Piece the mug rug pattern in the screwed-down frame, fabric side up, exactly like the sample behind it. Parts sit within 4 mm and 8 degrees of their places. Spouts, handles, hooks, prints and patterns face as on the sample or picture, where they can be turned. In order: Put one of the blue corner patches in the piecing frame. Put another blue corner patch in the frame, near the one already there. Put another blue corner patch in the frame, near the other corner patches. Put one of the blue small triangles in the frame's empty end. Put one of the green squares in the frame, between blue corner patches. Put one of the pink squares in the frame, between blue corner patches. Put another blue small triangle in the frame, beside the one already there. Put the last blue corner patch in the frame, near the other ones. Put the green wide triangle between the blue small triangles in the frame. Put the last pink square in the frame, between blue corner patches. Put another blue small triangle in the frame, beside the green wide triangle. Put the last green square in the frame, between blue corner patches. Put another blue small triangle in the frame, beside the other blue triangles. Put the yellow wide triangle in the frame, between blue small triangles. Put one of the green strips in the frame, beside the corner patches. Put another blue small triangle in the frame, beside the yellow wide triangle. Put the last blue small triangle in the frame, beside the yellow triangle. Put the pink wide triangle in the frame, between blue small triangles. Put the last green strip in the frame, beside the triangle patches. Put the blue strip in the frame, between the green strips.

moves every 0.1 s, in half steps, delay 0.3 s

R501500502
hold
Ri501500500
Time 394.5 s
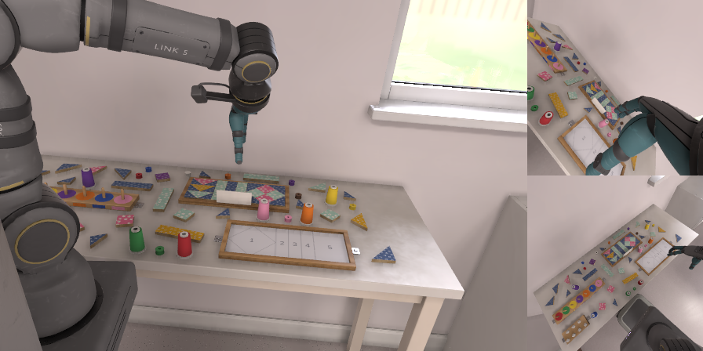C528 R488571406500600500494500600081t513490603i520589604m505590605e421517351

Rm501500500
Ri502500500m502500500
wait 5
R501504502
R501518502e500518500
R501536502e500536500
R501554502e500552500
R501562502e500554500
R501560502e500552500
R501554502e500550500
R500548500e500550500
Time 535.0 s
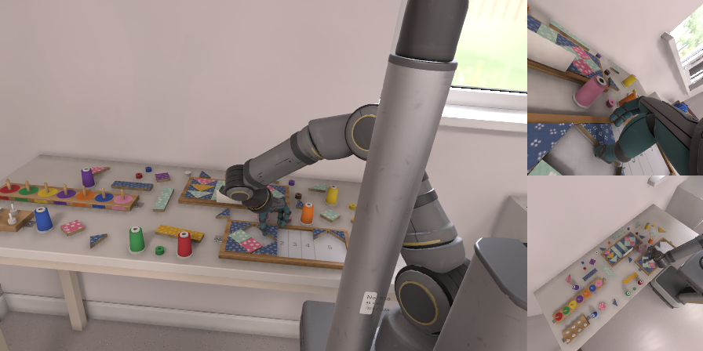C528 R510640442509599508575488566043t513511605i520567606m506567605e545552387

R499466498t500498500i500502500m500503500
R499446498
R502434501500498500500
R513424517500488500500
R522424533498478501500
R536446550499468502500
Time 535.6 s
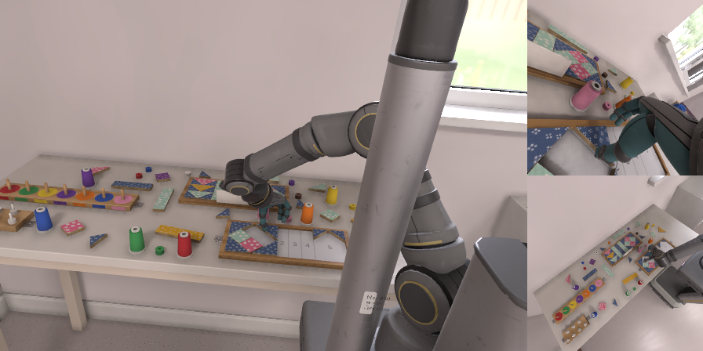C528 R510635442509599508575488566046t513510605i520569606m506569605e546550385

R543472560497462503500
R547494567499456502500
R548498569498454501500
R546500568498454501500
R547498567496456501500
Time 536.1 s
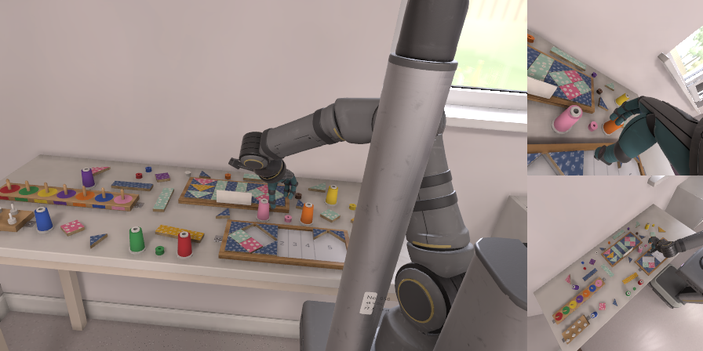C528 R515622449506599508563490577047t513509605i520569606m506569605e554545380

R547498567497456503500
R548498569497456503500
R546500568497456503500
R546500568496456501500
R546500568496454501500
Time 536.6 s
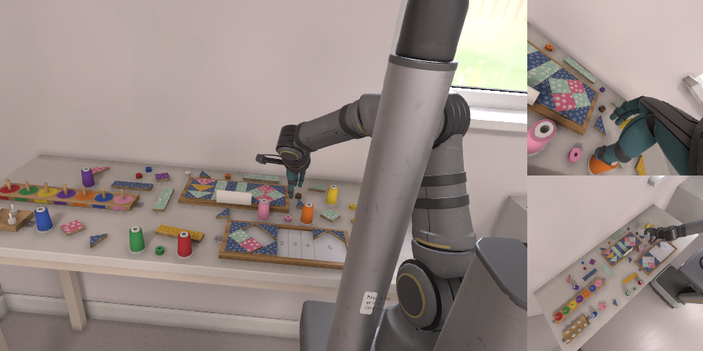C528 R525622464503600507533493594047t513509605i520569606m506569605e561543379

R546498570498454501500
R546500570498454501500
R546500568498456499500e571540556
R546500568498456499500
R547498567498454499500
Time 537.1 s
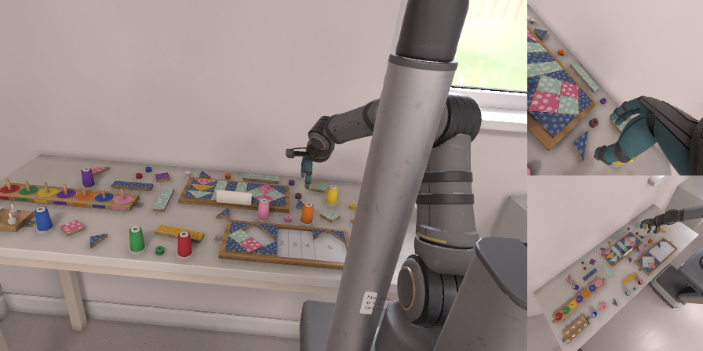C528 R535622479500600504499496600047t513509605i520569606m506569605e568546386

R547498567498454501500
R546500568498454501500
R542508564498458501500
R538522555498462499500
R528546537499474498500
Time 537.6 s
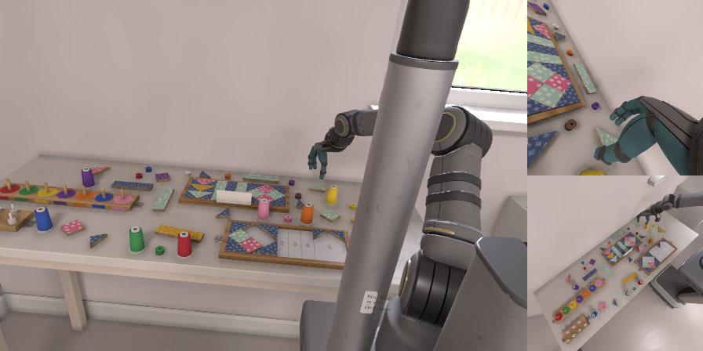C528 R544622494500600502466498594047t513509605i520569606m506569605e584557399

R517564520499486498500
R506562507
R501548502500498500500
R500526500
hold
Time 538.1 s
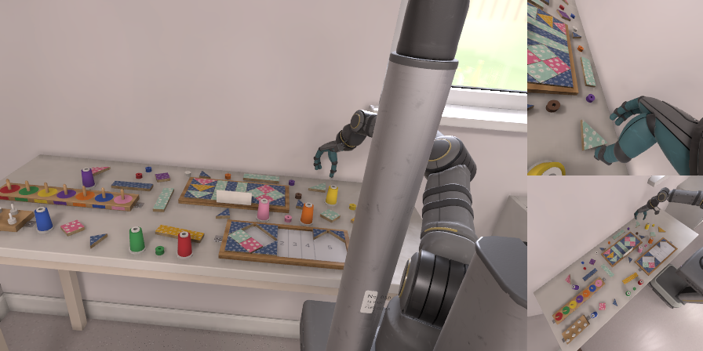C528 R552629505500600500444500583047t513509605i520569606m506569605e589575410

hold
hold
R498510499502496499500
R496522499502494499500
R496532499500494500500
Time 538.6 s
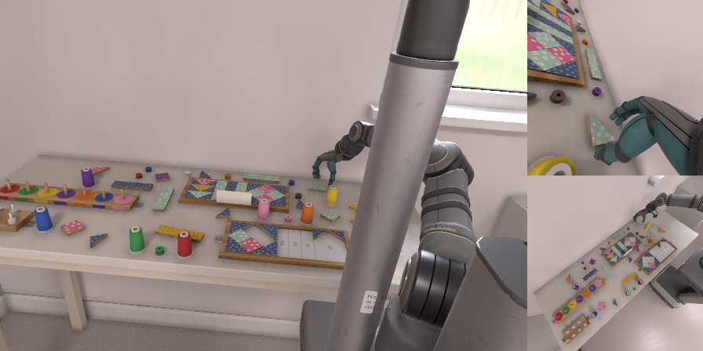C528 R552635505500600500443500582047t513509605i520569606m506569605e589577411

R498532499
R499524498
R500516500
hold
hold
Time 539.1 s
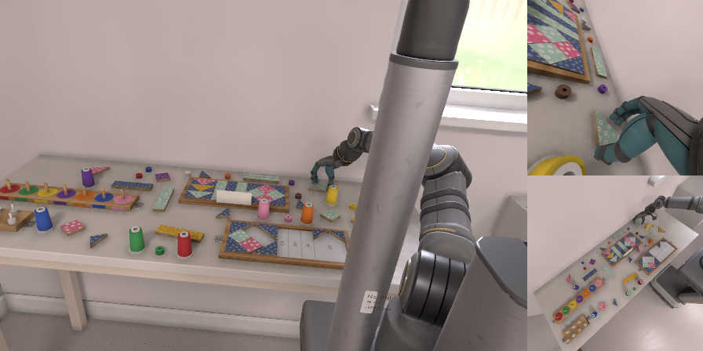C528 R551641505500600500440500580047t513509605i520569606m506569605e590579411

hold
Rt500502500i500497500m500497500
Rt500504500i500495500m500495500
Rt500505500m500495500
Ri500495500m500495500
Rt500505500
Rt500501500i500498500m500499500
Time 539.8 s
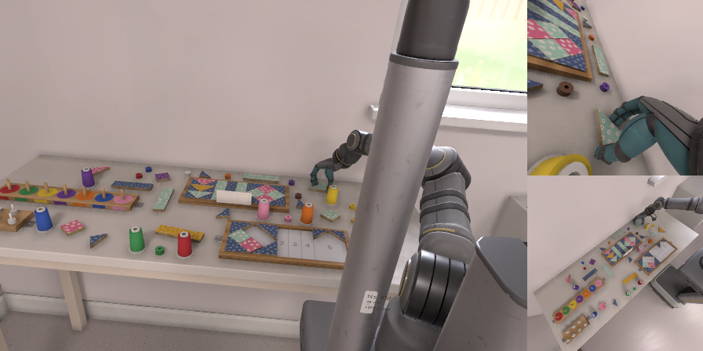C528 R551642505500600500440500580044t513511605i520567606m506567605e590580412

Rt500501499
hold
hold
R502474499t500503500i500498500m500498500
R501446498
R501416496500496500500
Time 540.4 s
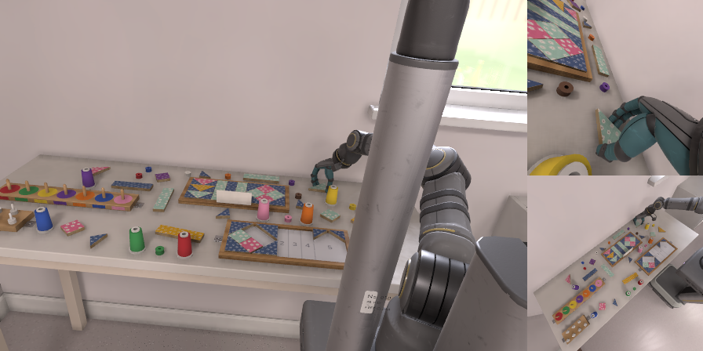C528 R551642505500600500440500580037t513513605i520563606m506564605e590580412

R500406492500492500500
R499416482500480500500
R499436469499468498500
R498464459498458499500
R499484456497454497500
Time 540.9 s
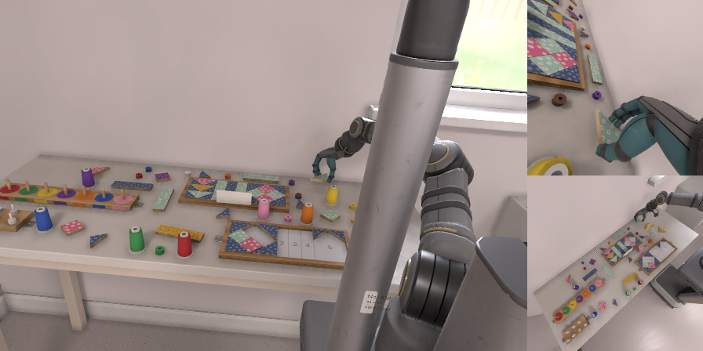C528 R551631505500600500439500579037t513513605i521563606m506563606e589576410

R497496455497452497500
R497500455497452497500e518514499
R497500455497452497500
R497500455498452499500
R497500455497452497500
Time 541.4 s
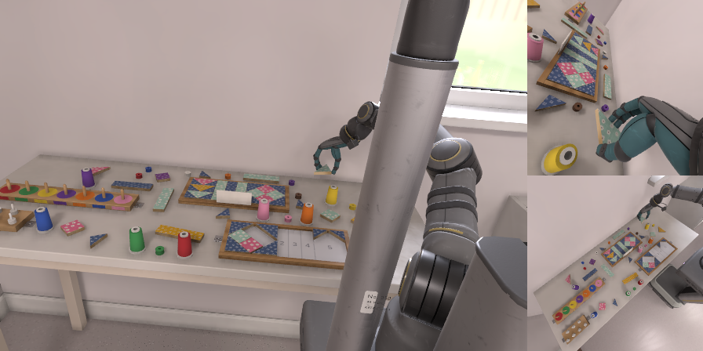C528 R550622497502600499421502561037t513513605i521563606m506563606e592574408

R496500453497452497500
R497500455499454496500
R497500455499454498500
R497498455499452498500
R496498453499452496500
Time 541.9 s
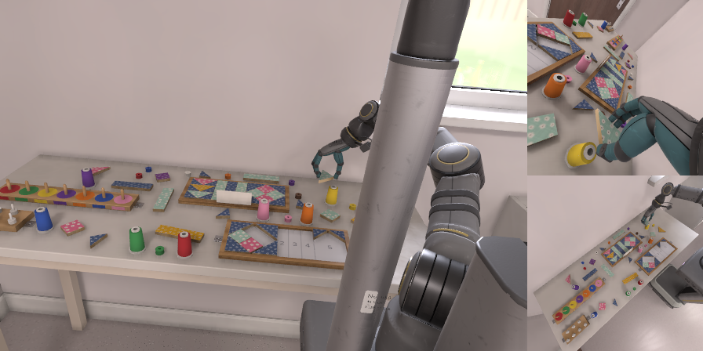C528 R550622486505600499403505524037t513513605i521563606m506563606e595576408

R496498453499452496500
R496500453501454496500
R497500455501452496500
R499500454501452496500
R499498454499452496500
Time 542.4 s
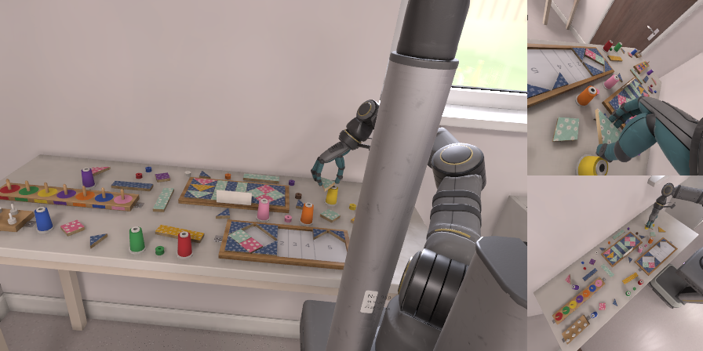C528 R549622476507600501401507488037t513513605i521563606m506563606e595576408

R497498455499454498500e505502496
R497498455501454498500
R496500453501452498500
R498500452501452498500
R496500453501452498500
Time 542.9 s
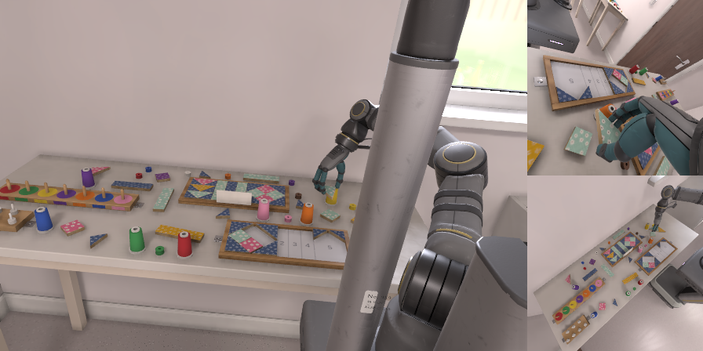C528 R548622466509599505412510454037t513513605i521563606m506563606e596575407

R499498454501454498500
R499498454503454497500
R499498454503452497500
R497500455502452499500
R497500455502452499500
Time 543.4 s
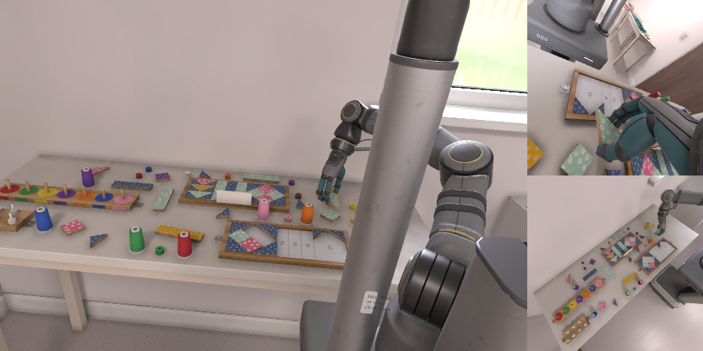C528 R547622456508599510435513425037t513513605i521563606m506563606e597574406

R499502454502454499500e510496493
R498512452504454499500e511500495
R499528454501454498500
R499550461502460499500
R499564469502466499500
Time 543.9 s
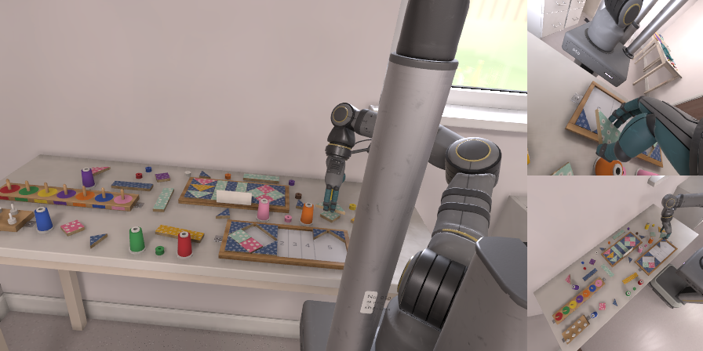C528 R547622446505599515466516407037t513513605i521563606m506563606e599571403

R501562481
R499548490500490500500
R499526498
hold
hold
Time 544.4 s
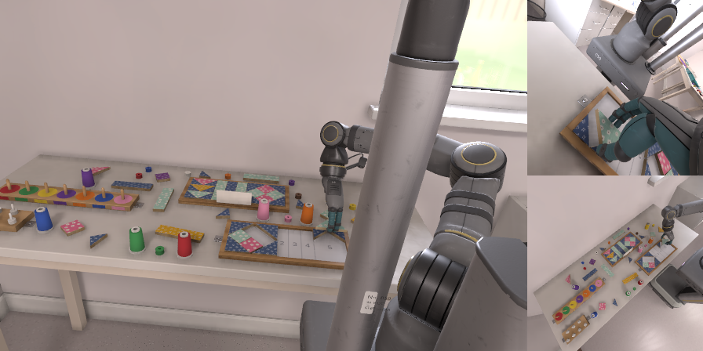C528 R546633438501598517494518402037t513513605i521563606m506563606e601574403

hold
R502502501
R504506501
R504512501
R502514501
R500514500
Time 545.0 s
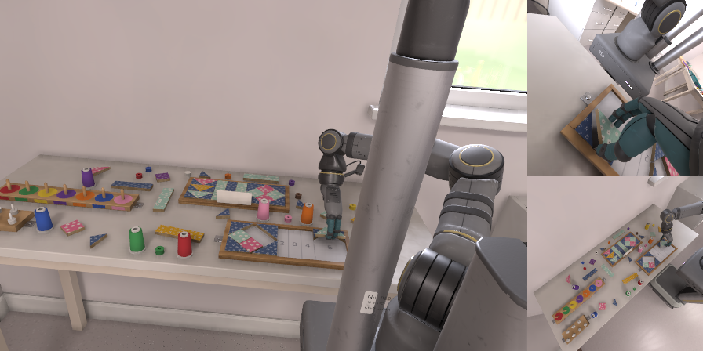C528 R546636438501598517495517402037t513513605i521563606m506563606e601575404

R500512500
hold
Rt500502500
Rt500501500i500499500m500499500
Rt500499500i500501500m500501500
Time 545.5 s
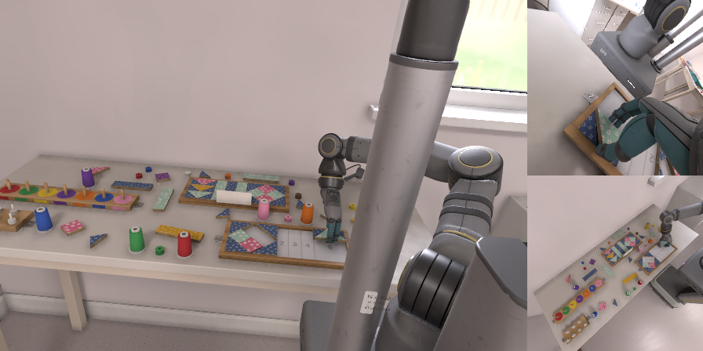C528 R546639438501598517495517402037t513513605i521563606m506563606e601576404

Rt500499500i500502500m500502500
Rt500498500i500503500m500503500
Rt500497500i500503500m500503500
Rt500497500i500505500m500504500
Rt500499500
Ri500502500
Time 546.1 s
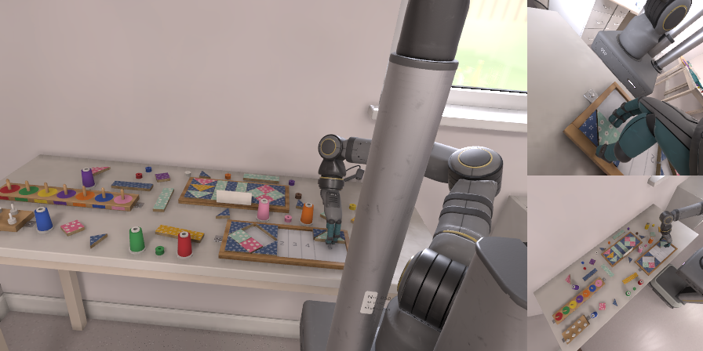C528 R546640438501598517495517402041t513512605i521565606m506565606e601576404

hold
R501500502
R501500504
R500500508
R503500510
R503500510
hold
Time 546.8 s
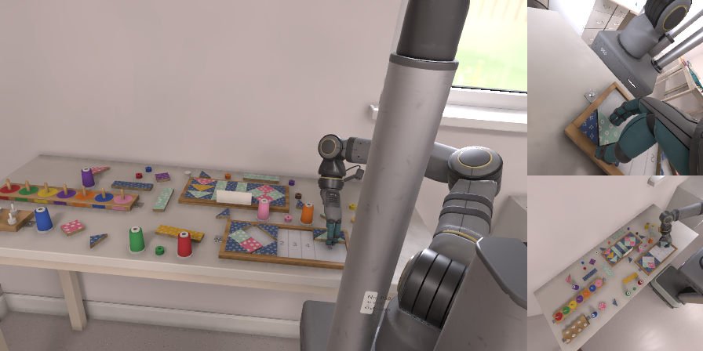C528 R546640439501598517495517402046t513510605i521569606m506569606e601576405

hold
hold
R499484498
R501466496
R501444496
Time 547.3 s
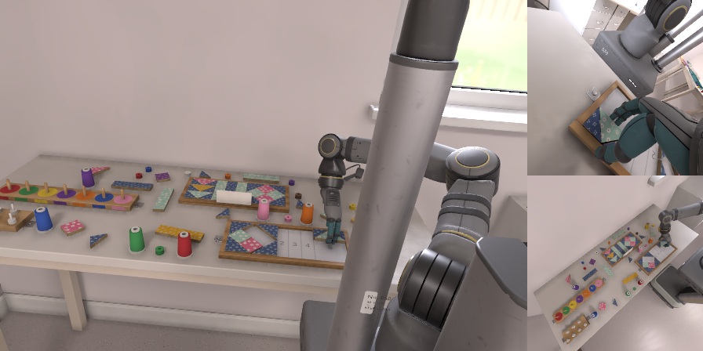C528 R547640440501599517495517402046t513510605i521569606m506569606e601577405

R501432498
R500426500e495480491
R500428500
R502450499
hold
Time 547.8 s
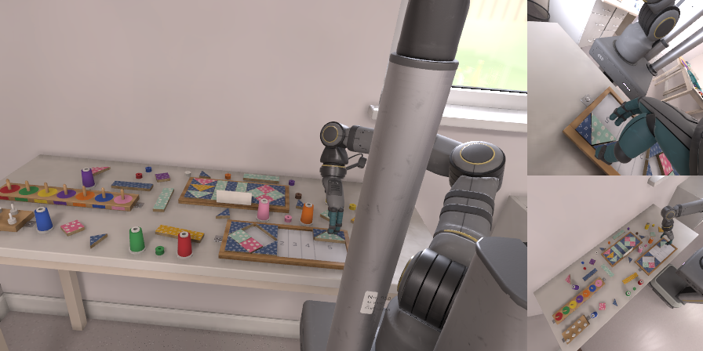C528 R547630439501598517495517402046t513510605i521569606m506569606e601573403

hold
hold
R500500500
hold
hold
R500500500
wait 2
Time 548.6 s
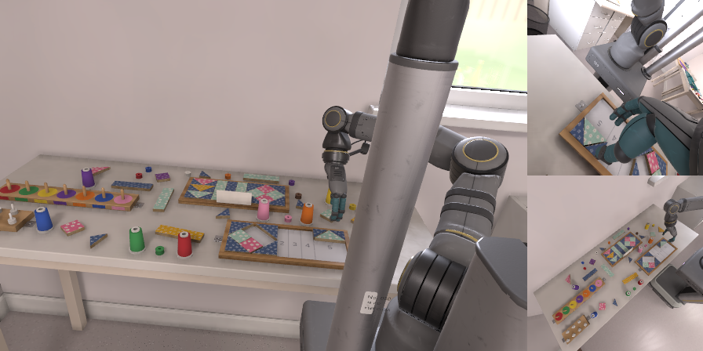C528 R547622439501598517495517402046t513510605i521569606m506569606e600571402

B500502500
B499509500
B497519500
B495531500
B493541501
B492550501
B491558501
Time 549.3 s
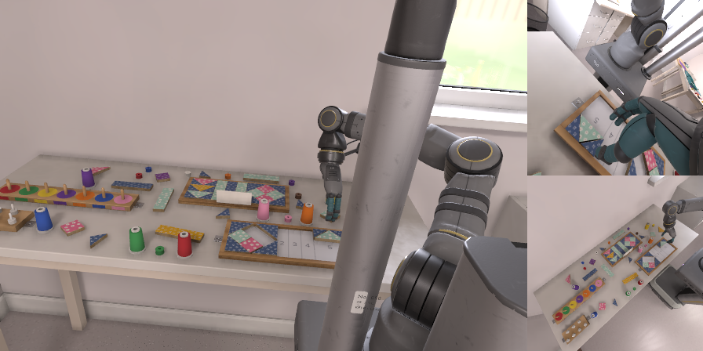C528 R544622439501599517494517402046t513510605i521569606m506569606e597571402

B490564500
B489569500
B488572500
B488574501
B488574501
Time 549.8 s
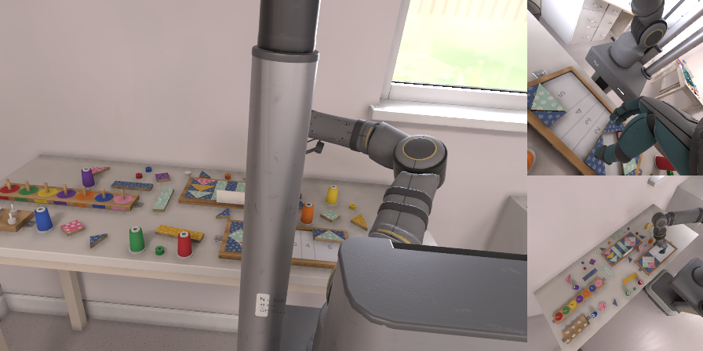C528 R518622437501599517495517402046t513510605i521569606m506569606e571571400

B489572501
B489568501
B490563501
B491556500
B492548500
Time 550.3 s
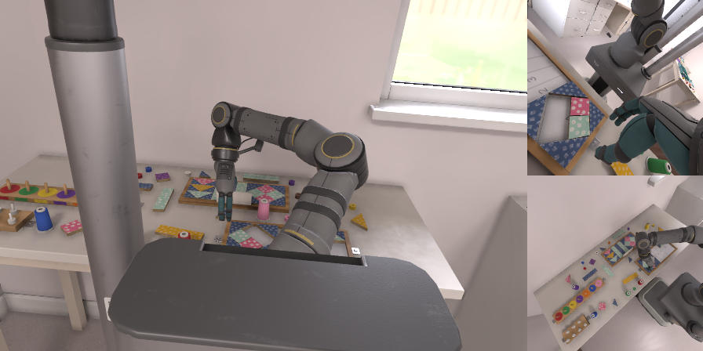C528 R478622433501598517495517402046t513510605i521569606m506569606e535571396

B494539500
B495529500
B497518500
hold
hold
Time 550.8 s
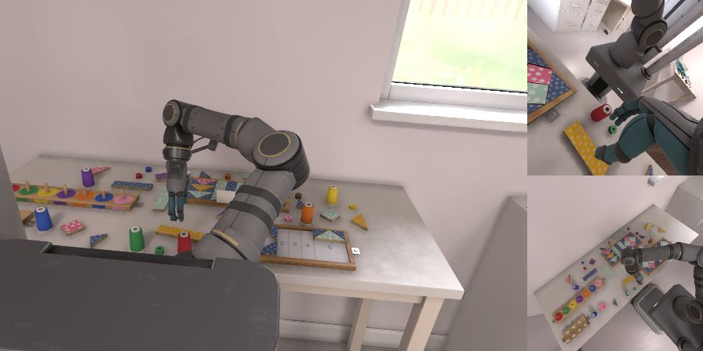C528 R454622430501598517495517402046t513510605i521569606m506569606e508571393

hold
hold
hold
hold
R498500501
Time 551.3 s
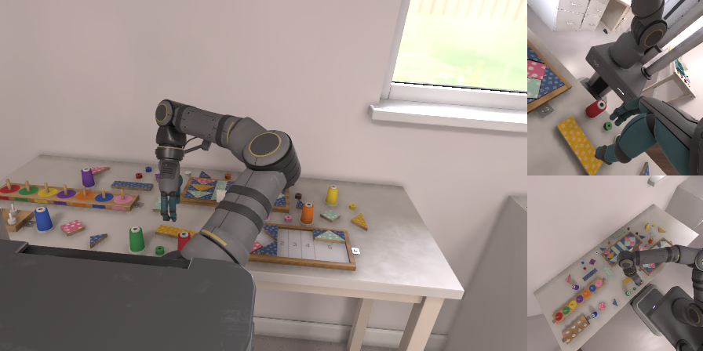C528 R450622430501598517495517402046t513510605i521569606m506569606e503571393

R485500500498504501500t500497500i499502500m500502500
R467500502498510501500
R439498506496518501500t500498500
R414498507494524500500
R398498510492528500500
R394500507492530502500
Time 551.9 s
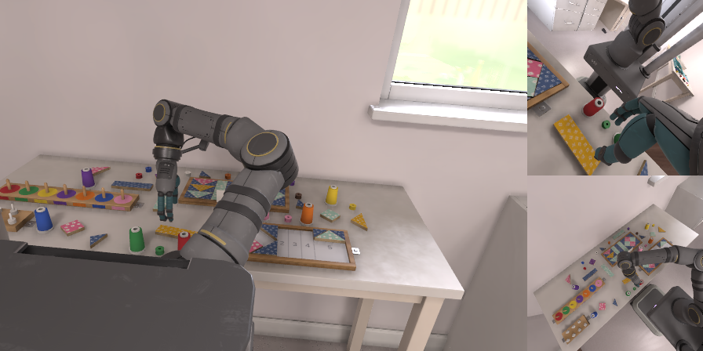C528 R448622430501599517494517402048t513509605i520570606m506569606e502571394

R394500509493530504500
R396500508493530504500
R394498509493530504500
R394500509493530504500e429526519
R394508507493530504500e427530516
